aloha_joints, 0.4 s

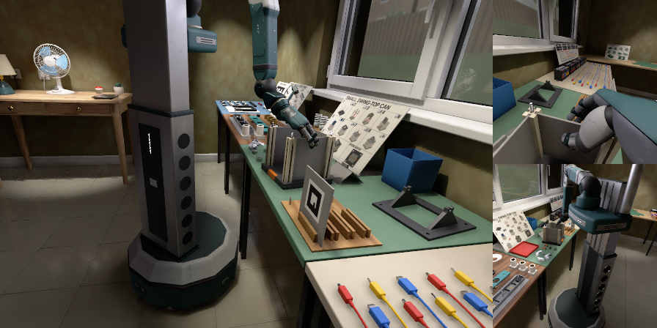R joints 96 74 99 -44 49, 36 -588 862, 41 -41 -81, -68 -73 2, 23, tips 15 28 125, 24 66 125, 7 66 125. Torso joints 829. Base. Camera -762 -878 1095, 77 52 -36, 57 -82 5
[1.672, 1.296, 1.732, -0.766, 0.853, 0.24, 0.015, 0.028, 0.125, 0.024, 0.066, 0.125, 0.007, 0.066, 0.125, 0.829, 0.000, 0.000, 0.000]

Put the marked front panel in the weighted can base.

[1.670, 1.136, 1.848, -0.722, 0.837, 0.24, 0.015, 0.028, 0.125, 0.024, 0.066, 0.126, 0.007, 0.066, 0.125, 0.829, 0.000, 0.000, 0.000]
